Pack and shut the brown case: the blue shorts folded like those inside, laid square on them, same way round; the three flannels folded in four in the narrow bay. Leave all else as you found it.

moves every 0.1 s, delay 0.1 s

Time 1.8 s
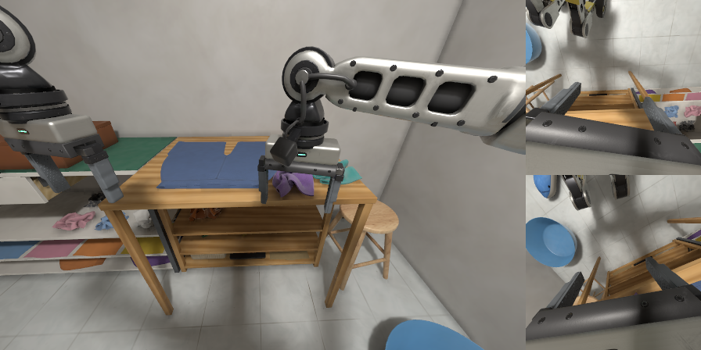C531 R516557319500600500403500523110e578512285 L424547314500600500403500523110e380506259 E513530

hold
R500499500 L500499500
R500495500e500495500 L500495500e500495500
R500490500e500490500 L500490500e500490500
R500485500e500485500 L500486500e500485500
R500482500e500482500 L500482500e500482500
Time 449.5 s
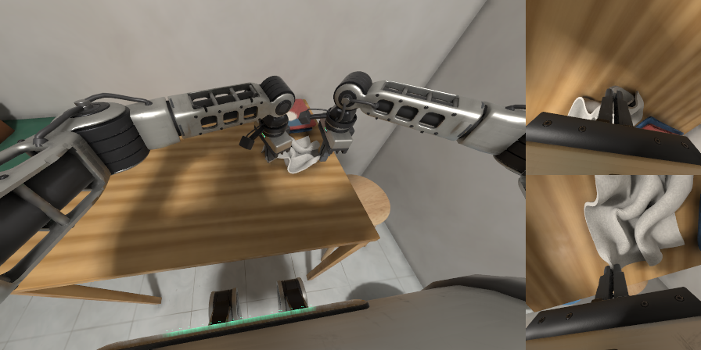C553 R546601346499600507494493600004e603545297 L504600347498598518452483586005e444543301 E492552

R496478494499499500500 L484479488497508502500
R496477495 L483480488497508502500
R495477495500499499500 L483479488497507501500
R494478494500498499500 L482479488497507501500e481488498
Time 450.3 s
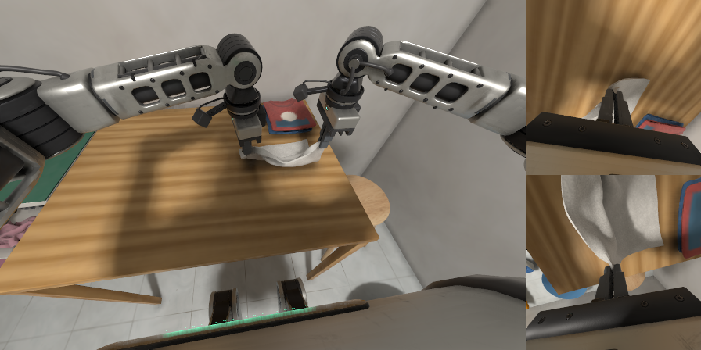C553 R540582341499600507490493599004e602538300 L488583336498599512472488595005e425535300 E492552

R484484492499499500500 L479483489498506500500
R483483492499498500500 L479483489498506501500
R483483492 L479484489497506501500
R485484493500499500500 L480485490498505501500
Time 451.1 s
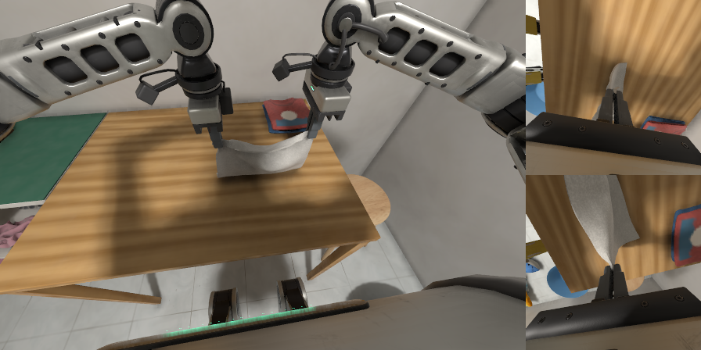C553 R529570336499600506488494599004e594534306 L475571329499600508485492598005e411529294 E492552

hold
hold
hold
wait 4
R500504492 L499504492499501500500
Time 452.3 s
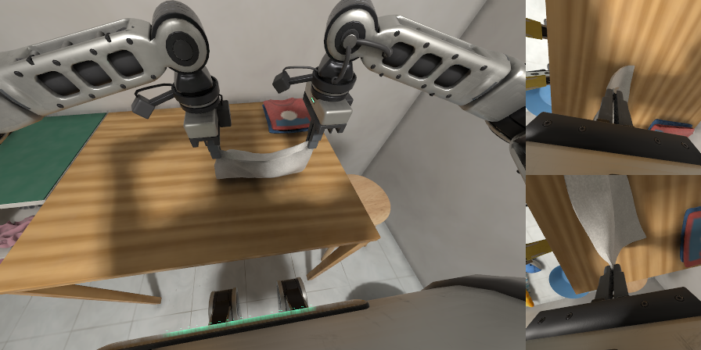C553 R529573330499600506488494599004e596535305 L474574323499600507486493599005e408530293 E492552

R501510481498500500500 L497510481498501500500
R501510482 L499510482497501500500
R501511483497499499500 L501511483497501500500
R501512483497499499500 L500512483497501500500
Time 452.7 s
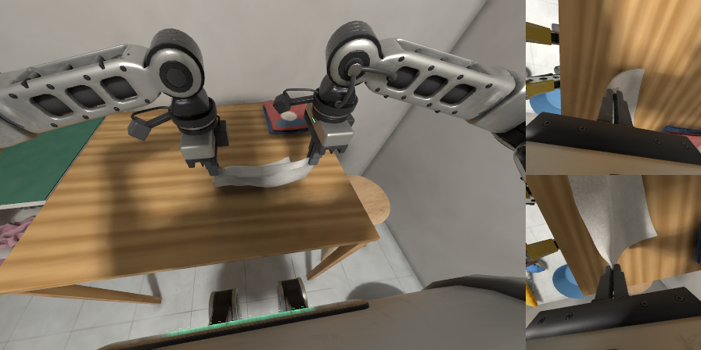C553 R529579321499600504488496599004e598537303 L473579314499600503488497599005e405534291 E492552

R502513483497500500500 L500513483497500500500
R502513483497500500500 L501513483
R501511485 L501511484498500500500
R500506491 L500507490
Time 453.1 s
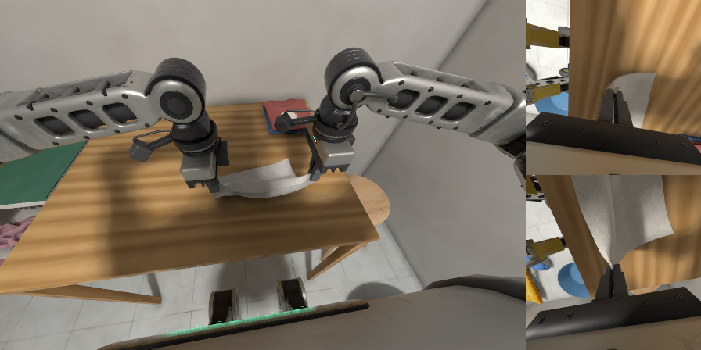C553 R530585313500600500487500599004e600540301 L473585306499600500488500599005e404537290 E492552

R500502497499500500500 L500502497
hold
hold
hold
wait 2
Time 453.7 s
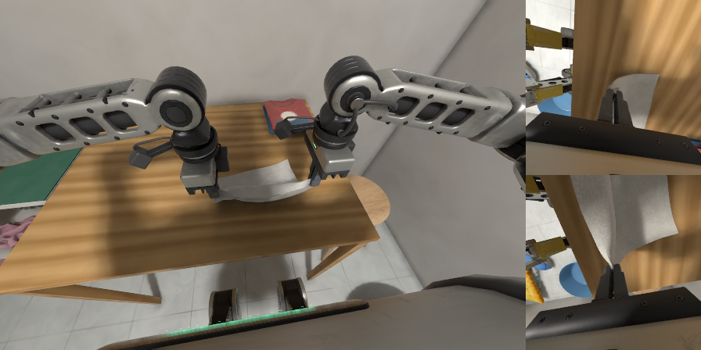C553 R530586312500600499487501599004e600541301 L473586305499600499488501599005e404538290 E492552

R500500501500499500500 L500500500500499500500
R501503509500494500500 L500500498500494500500
R501506517500489500500 L501500497500490500500
R500507520500487500500 L501500496500488500500
R499507520500488499500 L500500497499487499500
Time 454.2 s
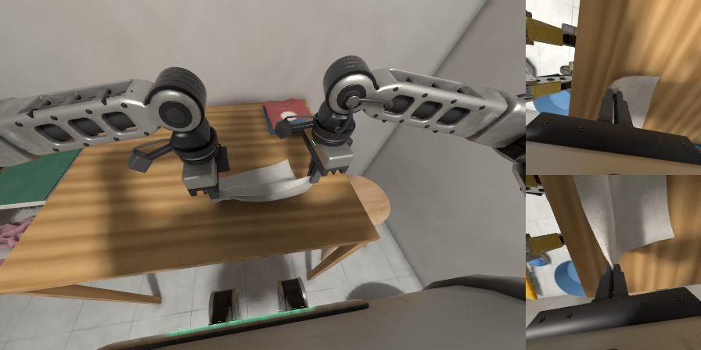C553 R530587316500600499479501598004e600541301 L473586304499600499480501598005e404538290 E492552

R498507518496493498500 L498502504496492498500
R496507516493497498500 L496506511492497498500
R495507515492499497500 L494508514491499498500
R496507514492500497500 L494508514492500497500
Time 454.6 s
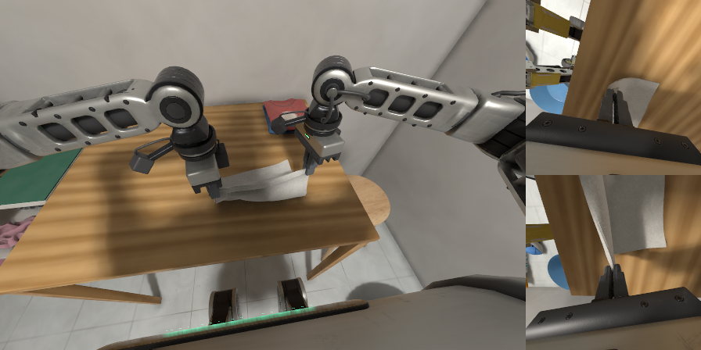C553 R529590324502600493468507594004e596543304 L473587306502600493468507595005e403540289 E492552

R496508513494500497500 L494509514494500498500
R497510512495500498500 L495511514495500499500
R497510512496500498500 L495512514496500499500
R496510512496500498500 L495512514496500499500
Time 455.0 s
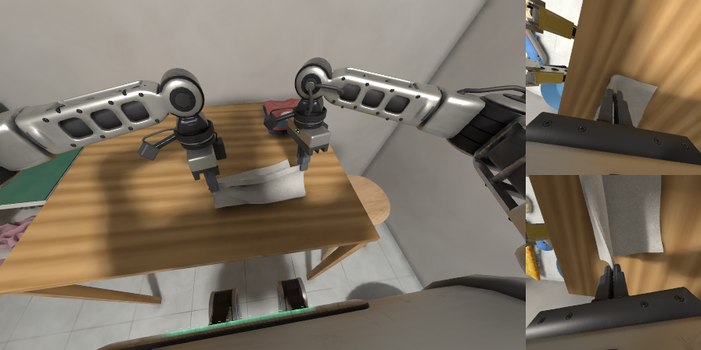C553 R527594330505598483468518593004e589544308 L471591312505598483468518593005e404543289 E492552

R496510511497500498500 L495512513496501499500
R497510510497500499500 L496512511497501499500
R498509509497500499500 L496511510498500499500
R497509509498500499500 L496511510497500499500
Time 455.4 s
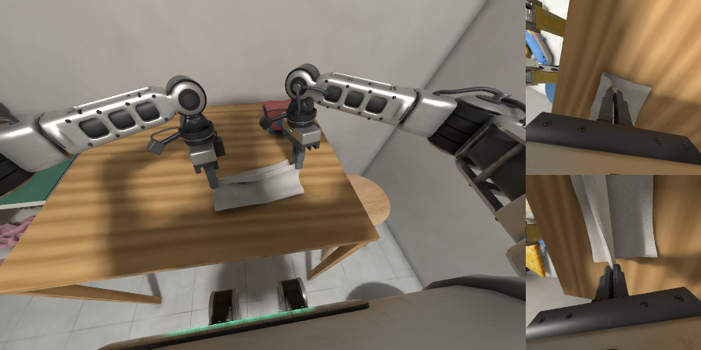C553 R525598335507597477469524592004e583546310 L469597318507597477469524592005e405545290 E492552

R497509510498500499500 L496511510497500499500
R498509510497500499500 L496511510497500499500e505501503
R497511510497500499500 L496513511
R497513510498500499500 L495515512498500500500
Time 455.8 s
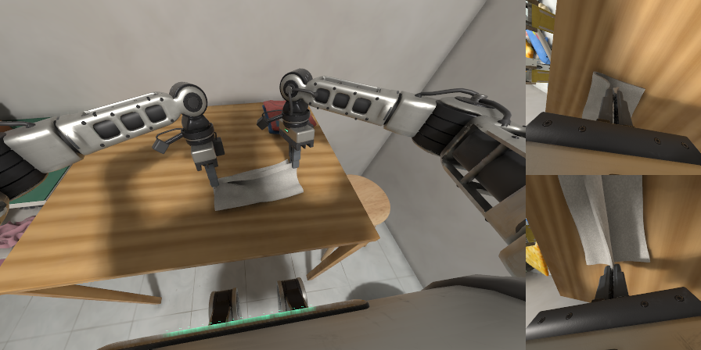C553 R524602338508596474469527591004e578547312 L467601322508596473470528591005e407547290 E492552

R497513511498500499500 L495516512498500500500
R497512511 L496515511498500500500
R498508506499500499500 L497510507
hold
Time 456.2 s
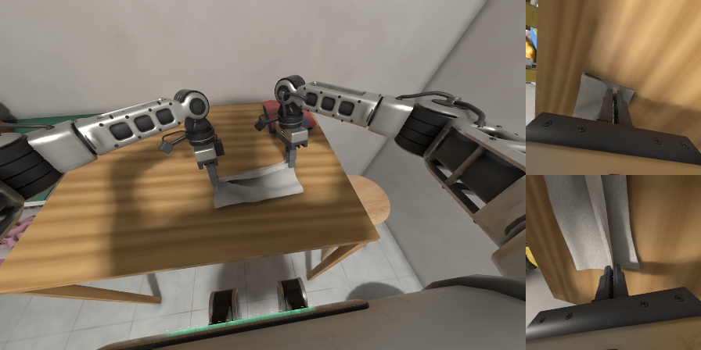C553 R522608344509595470469531590004e572549313 L465608327509595470470532590005e411549292 E492552

hold
L499501500500500500500
hold
hold
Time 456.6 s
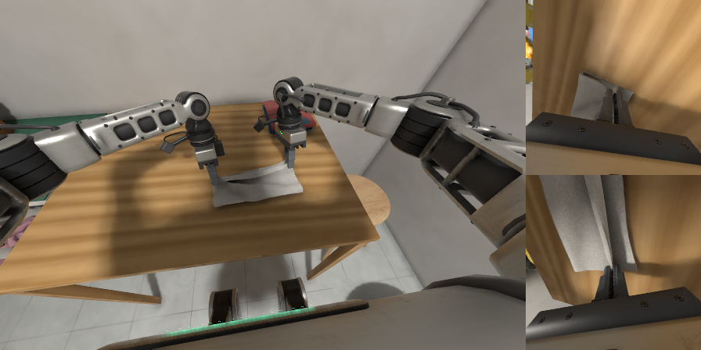C553 R522609344510595470470531590004e571549313 L465609328509595469470532590005e411549292 E492552

R502496497501500500500 L502495493502500501500
R503492494502500501500 L505490487504500502500
R503490493503500501500 L507487485504500502500
R503491492503500501500 L507487485503500501500
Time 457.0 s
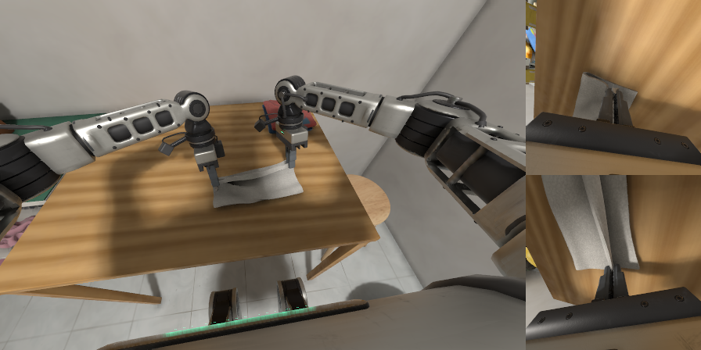C553 R523607343509596472469530590004e573549313 L466607325508596473469529591005e409549291 E492552

R502491492502500501500 L506488484504500501500
R503491492502500501500 L506488484504500501500
R503491491503500501500 L506489485504500502500
R503491491504500501500 L506491485505500502500
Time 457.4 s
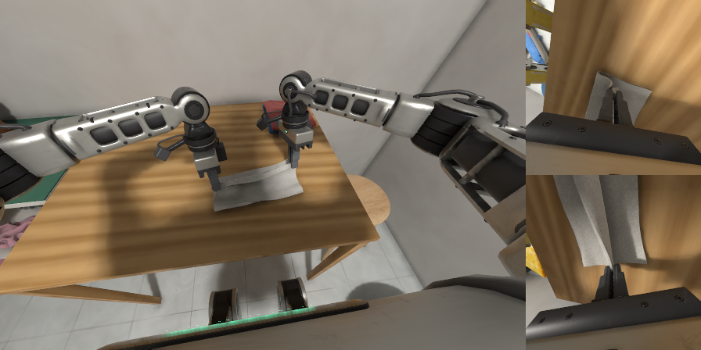C553 R523603340508597476469526592004e579547311 L469602319507597478469523592005e406547289 E492552

R504491490504500501500 L506493484506500502500
R504491489504500501500 L505493484506500502500
R504491490504500501500 L505493484505501502500e498493500
R504491490504500501500 L505493484505501502500
